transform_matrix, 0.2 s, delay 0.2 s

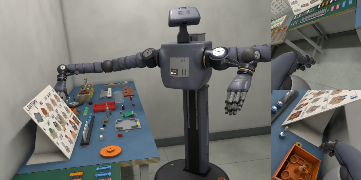R 471 -671 110, 0 0 -100, 85 53 0, 96, tips 15 -23 117, 21 117 118, 4 117 118, -13 118 115, -29 114 95. L 419 391 194, 0 0 -100, -99 17 0, 96, tips 15 12 123, 21 -106 124, 4 -106 125, -13 -107 122, -28 -104 102. Base. Camera 1399 632 555, -77 -58 -26, -58 81 -9
right matrix: -0.529 0.849 0.000 0.471 0.849 0.529 0.001 -0.671 0.001 0.001 -1.000 0.110; gripper: 0.096; thumb: 0.015 -0.023 0.117; index: 0.021 0.117 0.118; middle: 0.004 0.117 0.118; ring: -0.013 0.118 0.115; little: -0.029 0.114 0.095
left matrix: -0.172 -0.985 0.002 0.419 -0.985 0.172 0.004 0.391 -0.005 -0.002 -1.000 0.194; gripper: 0.096; thumb: 0.015 0.012 0.123; index: 0.021 -0.106 0.124; middle: 0.004 -0.106 0.125; ring: -0.013 -0.107 0.122; little: -0.028 -0.104 0.102
base: 0.000 0.000 0.000

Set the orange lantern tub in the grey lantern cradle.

right matrix: -0.491 0.871 -0.001 0.470 0.871 0.491 0.001 -0.669 0.001 0.000 -1.000 0.109; thumb: 0.015 -0.024 0.117; middle: 0.004 0.118 0.119
left matrix: -0.172 -0.985 0.002 0.420 -0.985 0.172 0.005 0.391 -0.005 -0.001 -1.000 0.194
